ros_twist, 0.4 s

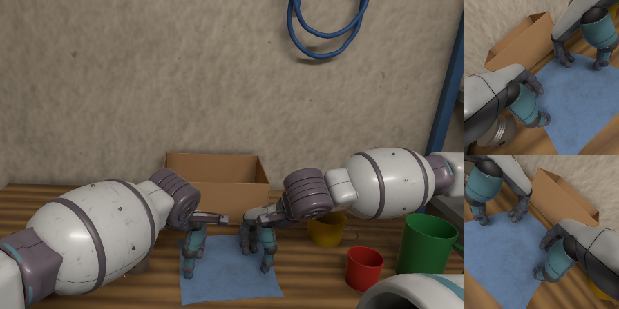R 636 255 900, 1 1 -100, 92 38 1, 54, tips 21 22 153, 30 96 155, 6 96 154. L 620 408 900, 0 -1 -100, -98 19 0, 54, tips 21 -21 153, 30 -95 155, 6 -95 154. Camera -117 417 1447, 93 -11 -35, -9 -99 7

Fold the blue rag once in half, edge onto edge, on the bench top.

right_twist: {linear: {x: 0.001, y: 0.001, z: 0.015}, angular: {x: 0.00, y: 0.00, z: 0.00}}
right_gripper: {position: 0.054}
right_thumb: {thumb_x: 0.003, thumb_y: 0.000, thumb_z: 0.001}
right_index: {index_x: 0.000, index_y: 0.000, index_z: 0.000}
right_middle: {middle_x: 0.000, middle_y: 0.000, middle_z: 0.000}
left_twist: {linear: {x: 0.000, y: 0.001, z: 0.008}, angular: {x: 0.00, y: 0.00, z: 0.00}}
left_gripper: {position: 0.054}
left_thumb: {thumb_x: 0.000, thumb_y: 0.000, thumb_z: 0.000}
left_index: {index_x: 0.000, index_y: -0.003, index_z: -0.001}
left_middle: {middle_x: 0.000, middle_y: 0.000, middle_z: 0.000}
